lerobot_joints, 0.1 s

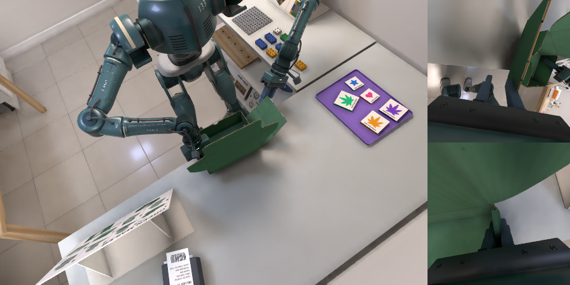R joints 77 51 -98 114 50 -69 74, 484 -208 844, 43 -2 -90, -3 -100 1, 10. L joints 86 66 -110 123 90 -33 54, 391 145 874, 19 -61 -77, 0 -78 62, 30. Torso joints 380. Base. Camera 875 -247 1765, -44 11 -89, 51 85 -14
{"right_j1.pos": 76.8, "right_j2.pos": 51.3, "right_j3.pos": -97.9, "right_j4.pos": 113.6, "right_j5.pos": 49.8, "right_j6.pos": -68.5, "right_j7.pos": 74.0, "right_grip.pos": 9, "left_j1.pos": 85.7, "left_j2.pos": 66.2, "left_j3.pos": -110.3, "left_j4.pos": 122.9, "left_j5.pos": 89.8, "left_j6.pos": -32.7, "left_j7.pos": 53.9, "left_grip.pos": 27, "t1.pos": 380.3, "forward.pos": 0.0, "left.pos": 0.0, "turn_left.pos": 0.0}

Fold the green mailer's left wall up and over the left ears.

{"right_j1.pos": 76.9, "right_j2.pos": 51.6, "right_j3.pos": -98.0, "right_j4.pos": 113.9, "right_j5.pos": 49.9, "right_j6.pos": -67.5, "right_j7.pos": 72.6, "right_grip.pos": 0, "left_j1.pos": 89.6, "left_j2.pos": 57.8, "left_j3.pos": -107.0, "left_j4.pos": 116.5, "left_j5.pos": 100.0, "left_j6.pos": -42.4, "left_j7.pos": 51.9, "left_grip.pos": 63, "t1.pos": 380.3, "forward.pos": 0.0, "left.pos": 0.0, "turn_left.pos": 0.0}
